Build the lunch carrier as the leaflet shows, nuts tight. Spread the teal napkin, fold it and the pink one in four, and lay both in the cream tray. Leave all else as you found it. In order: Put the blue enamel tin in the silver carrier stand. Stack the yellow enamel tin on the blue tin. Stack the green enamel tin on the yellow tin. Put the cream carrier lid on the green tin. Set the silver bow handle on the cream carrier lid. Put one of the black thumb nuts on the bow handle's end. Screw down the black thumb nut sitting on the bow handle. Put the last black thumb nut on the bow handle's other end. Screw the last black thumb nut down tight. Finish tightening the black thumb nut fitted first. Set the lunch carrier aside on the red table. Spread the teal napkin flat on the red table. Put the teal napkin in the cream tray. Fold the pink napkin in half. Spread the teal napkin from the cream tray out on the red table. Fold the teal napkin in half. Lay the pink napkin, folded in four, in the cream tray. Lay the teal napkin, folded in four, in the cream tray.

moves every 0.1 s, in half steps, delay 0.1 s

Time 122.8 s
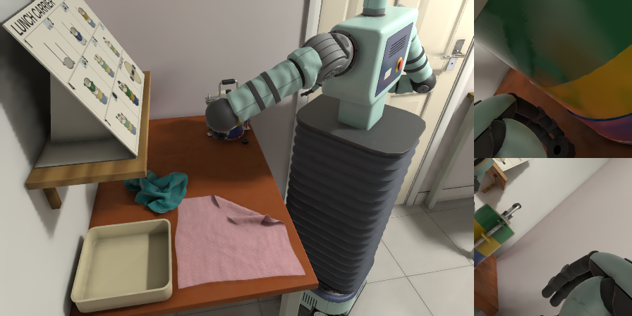C536 R567659593428570506431428506022t513522605i518556606m504556605e683636567 L482677531500600500588500453021t513478604i518444605m503445605e487610450

L498402502500496500500
L499396504498496500500
L497396504498494500500
L497396504500494498500
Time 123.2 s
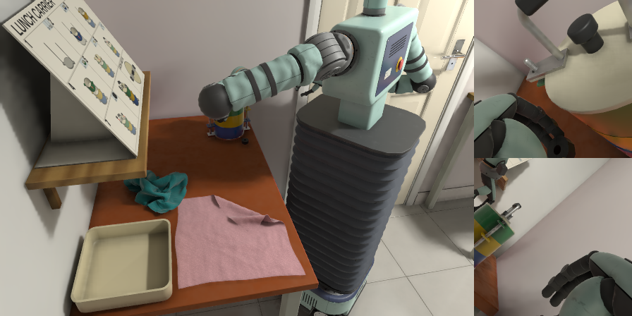C536 R567660593428570506431428506022t513522605i518556606m504556605e682636566 L482656532499600500590501456021t513478604i518444605m503445605e484600450

L497396506500496498500
L492398515500496500500
L485410526500494500500
L470440548500494500500
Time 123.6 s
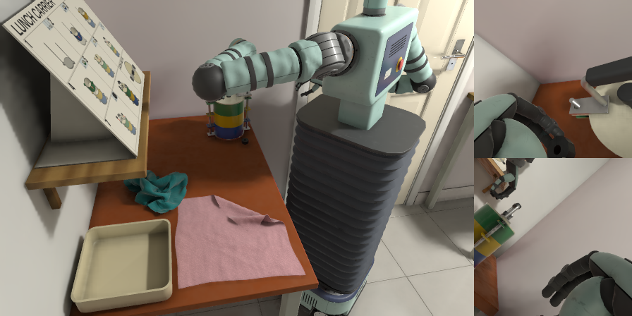C536 R567659593428570506431428506022t513522605i518556606m504556605e682636566 L480634534500600500591500459021t513478604i518445605m503445605e480588452

L458472568500494500500
L462494565
L470508548500498502500
L483518524500498502500
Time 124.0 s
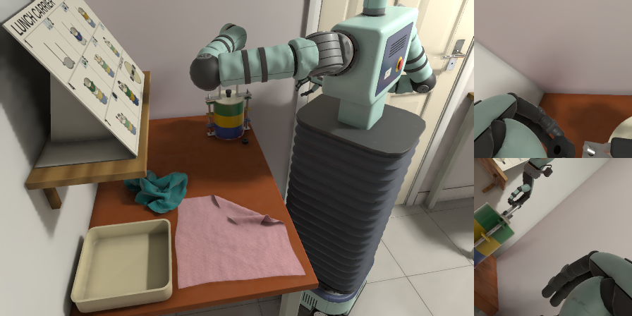C536 R567660593428570506431428506022t513522605i518556606m504556605e682636566 L472629547501600500593499462021t513478604i518445605m503445605e478586463

L497522506
L502512498
hold
hold
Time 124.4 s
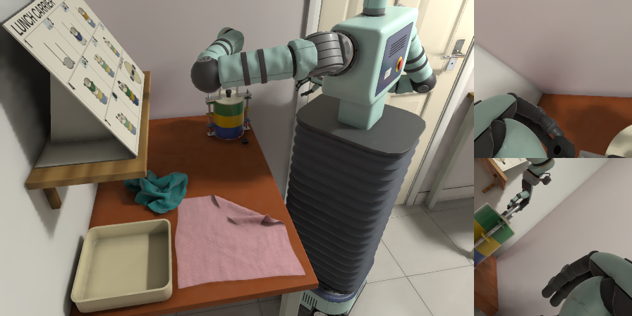C536 R567659593428570506431428506022t513522605i518556606m504556605e683636566 L471633549500600500593500463021t513478604i518445605m503445605e478589467

L502498500
L502500500
L502508498
L502516498502500500500
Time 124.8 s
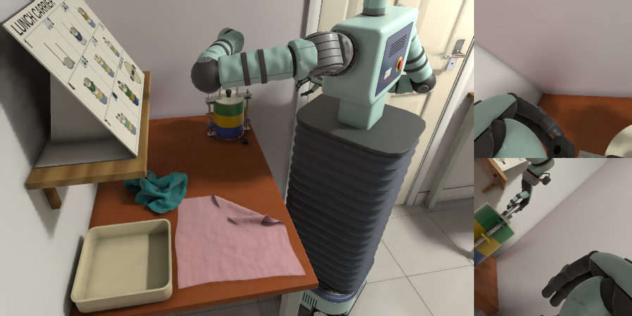C536 R567660593428570506431428506022t513522605i518556606m504556605e682636566 L470633549500600500593500463021t513478604i518445605m503445605e478589467

L502518498504500499500
L504516498
L502512500m501504499
L502508500
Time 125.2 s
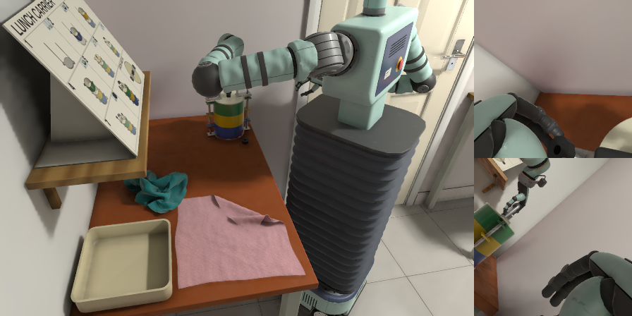C536 R567660593428570506431428506022t513522605i518556606m504556605e682636566 L471638549500600502593500463021t513478604i518445605m503445605e478592466

L502506500
L502504498
L502502498
hold
